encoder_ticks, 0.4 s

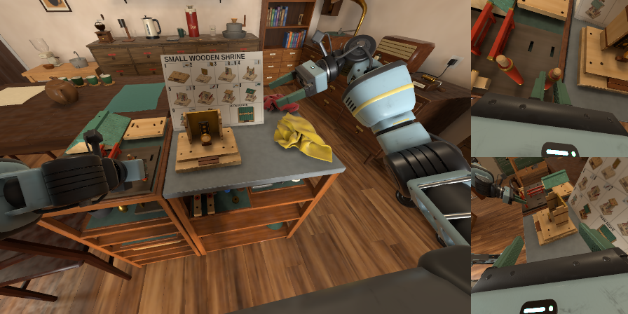R joints 101 34 -30 64 -73 89 -55, 657 -218 1027, 14 88 -45, 99 -16 -1, 110. L joints 122 53 -98 126 -141 74 84, 563 218 874, 71 1 -70, 1 -100 0, 17. Torso joints 332. Base. Head -10 46. Camera 217 -14 1234, 68 -12 -72, -17 -98 0
3195,2431,1701,2777,1213,3061,1423,110,3434,2651,930,3485,448,2891,2999,17,332,0,0,2048,1934,2571

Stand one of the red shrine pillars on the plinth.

3195,2431,1702,2778,1213,3061,1424,110,3460,2652,925,3489,469,2893,2998,0,331,0,0,2048,1934,2572
